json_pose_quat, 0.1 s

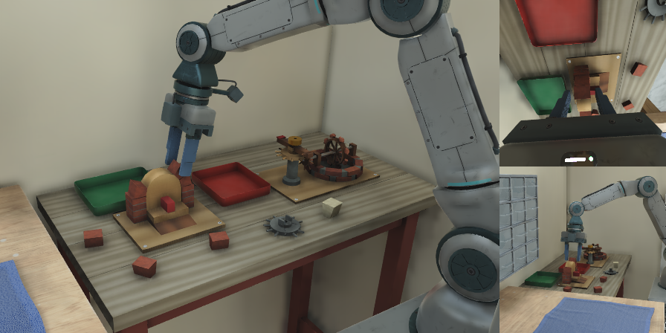R 513 287 99, -1 22 -98, -100 -6 0, 47. Camera -276 634 497, 76 -49 -42, -52 -85 4
{"arm": {"position": [0.513, 0.287, 0.099], "rotation": [0.076, -0.723, 0.682, 0.081], "gripper": 0.047}}

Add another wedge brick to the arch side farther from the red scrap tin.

{"arm": {"position": [0.513, 0.286, 0.110], "rotation": [0.077, -0.725, 0.679, 0.088]}}
